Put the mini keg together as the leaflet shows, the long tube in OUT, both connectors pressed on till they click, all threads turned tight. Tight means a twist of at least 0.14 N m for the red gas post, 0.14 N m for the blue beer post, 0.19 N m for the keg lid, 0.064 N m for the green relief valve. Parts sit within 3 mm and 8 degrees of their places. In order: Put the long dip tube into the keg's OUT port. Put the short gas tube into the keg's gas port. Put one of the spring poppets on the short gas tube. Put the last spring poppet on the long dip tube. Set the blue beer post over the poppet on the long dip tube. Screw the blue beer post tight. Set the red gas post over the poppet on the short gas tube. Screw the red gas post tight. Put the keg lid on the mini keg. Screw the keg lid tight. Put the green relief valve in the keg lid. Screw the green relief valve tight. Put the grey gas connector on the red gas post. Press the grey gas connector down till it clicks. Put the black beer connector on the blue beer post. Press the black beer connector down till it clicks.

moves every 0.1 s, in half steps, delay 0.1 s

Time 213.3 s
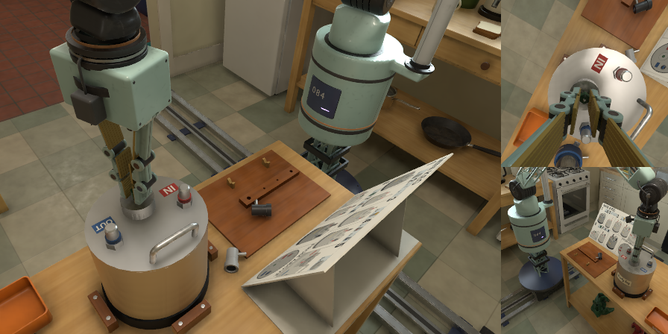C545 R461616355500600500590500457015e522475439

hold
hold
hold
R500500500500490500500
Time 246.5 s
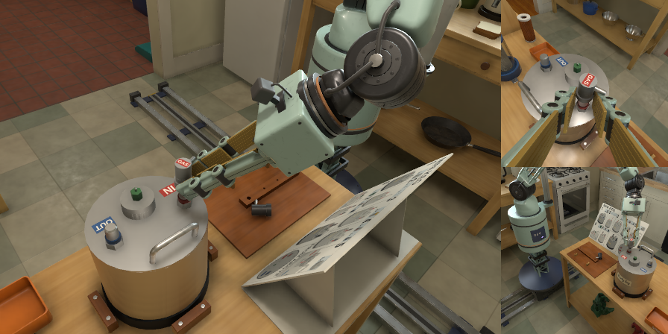C545 R485613358429570507509500600030e566465428

R500516500504500498500
R500520500
R500518500
R500516500
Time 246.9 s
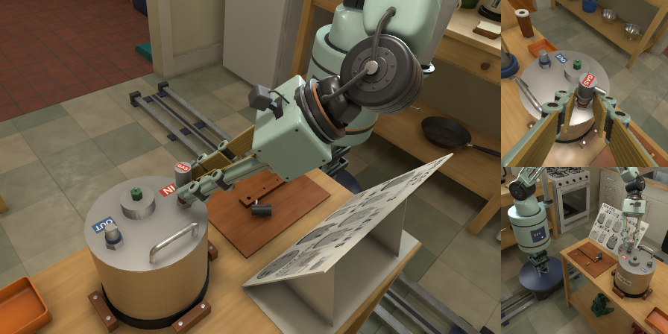C545 R485616358429570508510498600030e565467426

R500516500
R500512500
hold
hold
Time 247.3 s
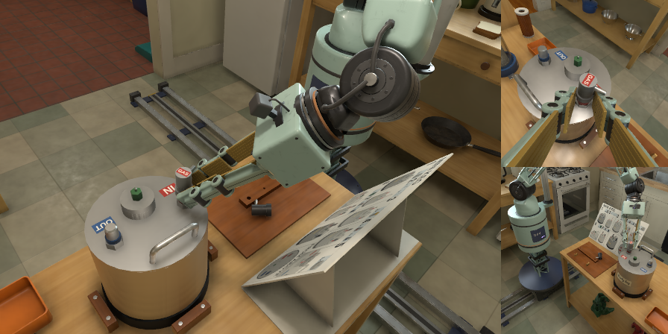C545 R485618358429570508509498600030e565468425

hold
R500502500500500500510
hold
hold
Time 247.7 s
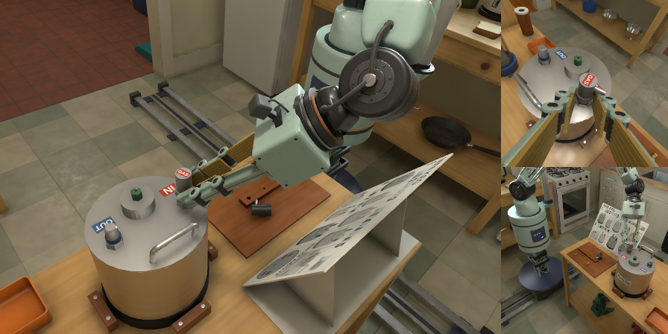C545 R485618358429570508509498600032e565468425

hold
hold
hold
R506494500
R516484499
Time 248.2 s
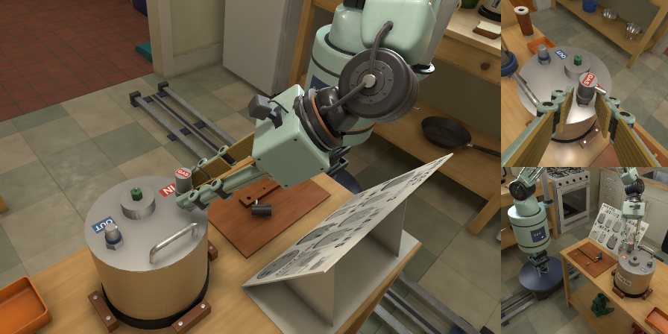C545 R486618358429570508509498600040e565468425

R528466497500498498500
R540444495502496494500
R536438497504488486500
R518446499507478476500
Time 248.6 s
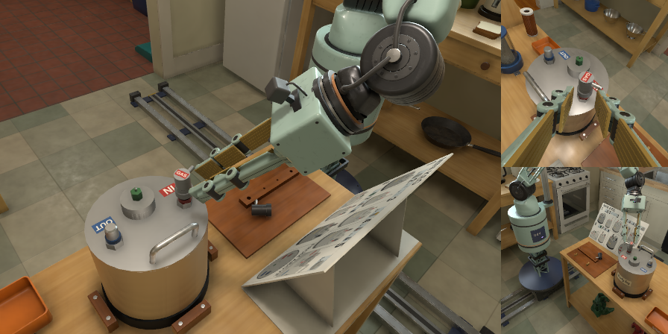C545 R493608357432573505504497600040e569461432

R500462500509472468500
R492472502509470466500
R490478500509472468500
R488482500507474470500
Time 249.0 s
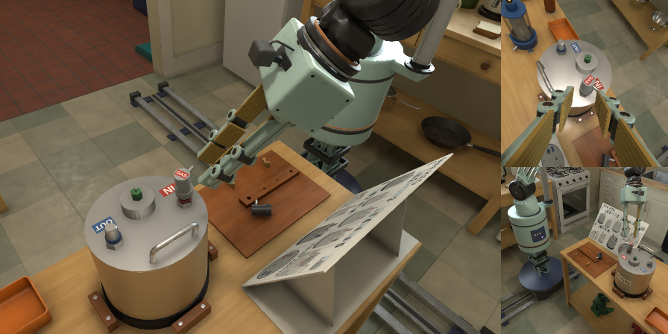C545 R492601358449586499482491598040e564452444

R486486502507474470500
R484488501507474472500
R482492501507474472500
R480494501507474472500
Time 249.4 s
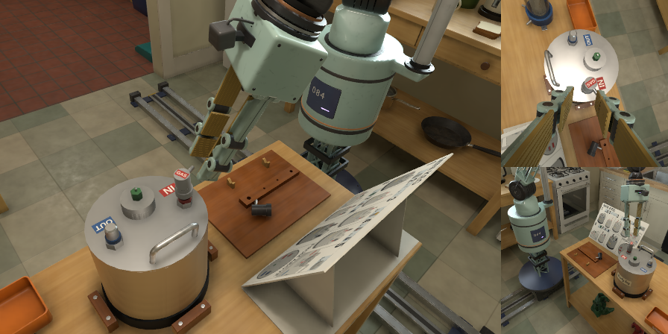C545 R490599358467594496462491592040e556451449

R476498503507474470500
R474502503509472468500
R470516503509470468500
R464536503507472468500
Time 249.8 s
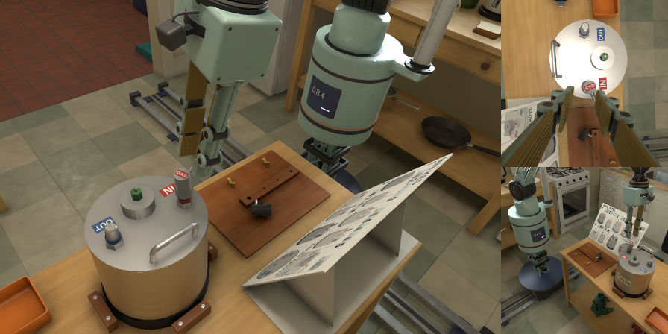C545 R485598358486599498445494583040e548453449

R470550503505480476500
R484560501502490488500
R498552502
R500536502
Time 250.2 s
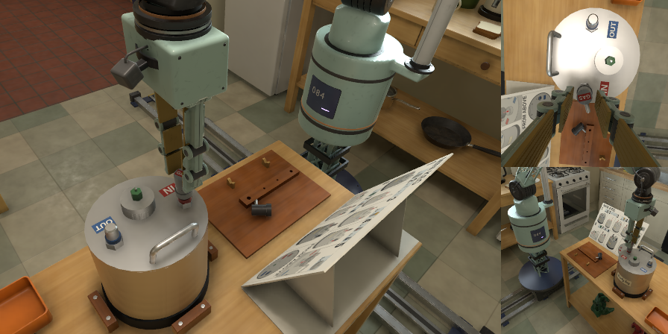C545 R480609359501600500434500575040e535463444

R500520502
hold
hold
hold
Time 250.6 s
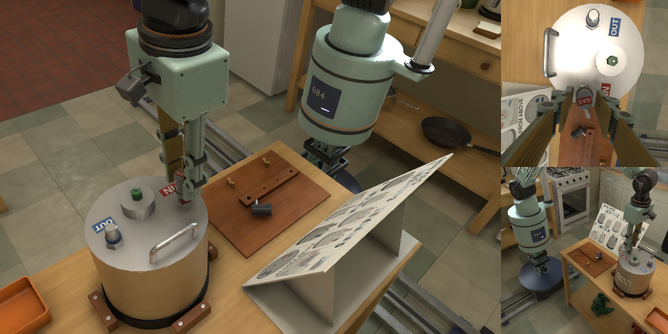C545 R480613359500600500435500576040e534464443

R500500500500500500460
hold
hold
hold
hold
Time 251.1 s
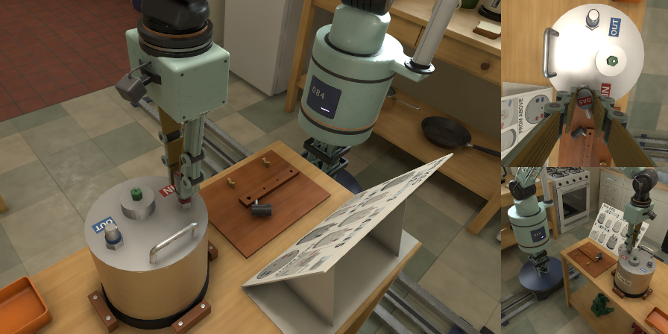C545 R480613359500600500435500576025e534464443

hold
R500500500500506500500
R500500500500534500500
R500500500500564500500
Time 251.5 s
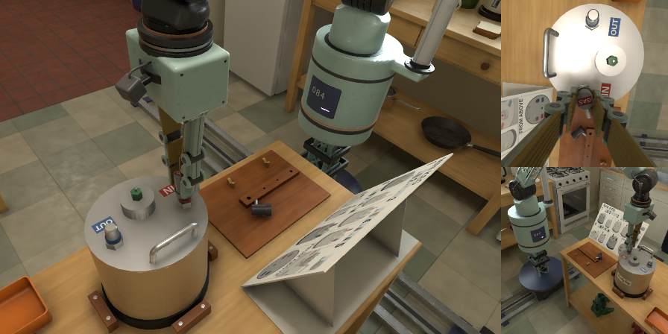C545 R480613359500600500438500578025e534464443

R500500500500580500500
R500500500500582500500
R500500500500580500500
R500500498500580500500
